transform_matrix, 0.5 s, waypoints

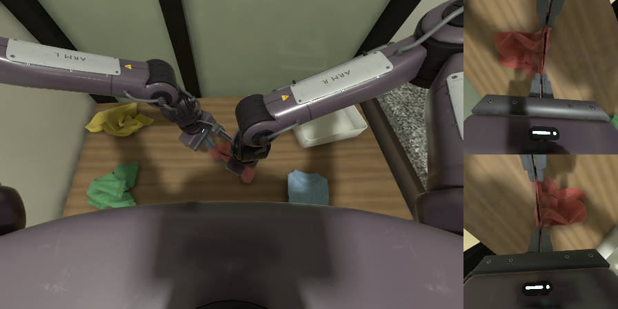R 364 -17 167, 25 12 -96, 84 -51 16, 3. L 421 74 167, 1 -27 -96, -84 52 -16, 2. Base. Head 0 64. Camera 118 1 722, 43 0 -90, 0 -100 0
right matrix: 0.477 0.843 0.248 0.364 0.850 -0.515 0.116 -0.017 0.225 0.155 -0.962 0.167; gripper: 0.003
left matrix: -0.540 -0.842 0.013 0.421 -0.813 0.517 -0.269 0.074 0.220 -0.156 -0.963 0.167; gripper: 0.002
base: 0.000 0.000 0.000
head: 0.002 1.118

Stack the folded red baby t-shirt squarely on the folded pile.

right matrix: 0.466 0.827 0.315 0.285 0.859 -0.508 0.065 0.032 0.214 0.241 -0.947 0.075; gripper: 0.001
left matrix: -0.557 -0.825 0.091 0.342 -0.801 0.506 -0.319 0.124 0.217 -0.251 -0.943 0.075; gripper: 0.000
